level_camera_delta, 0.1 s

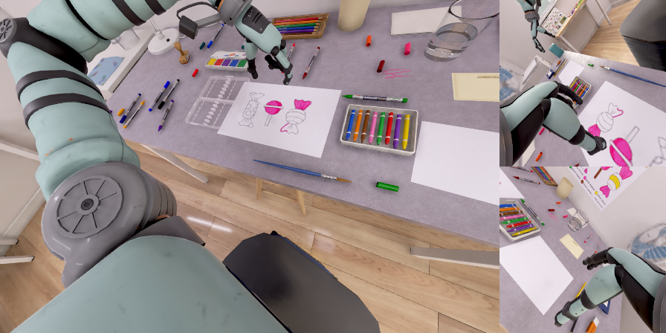R 384 204 43, 0 100 0, 29 0 96, 81, tips 13 -10 103, 18 89 104, 3 90 105. L -20 247 311, 0 100 0, -84 0 54, 44, tips 13 1 103, 13 -75 101, 6 -36 63. Base. Head 39 47. Camera 378, -23 88 40, 97 26 0

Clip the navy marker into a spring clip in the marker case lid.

R500500500t500500500i500500500m500500500 L468539493500500500487t500490488i500509491m500500500 B500500500
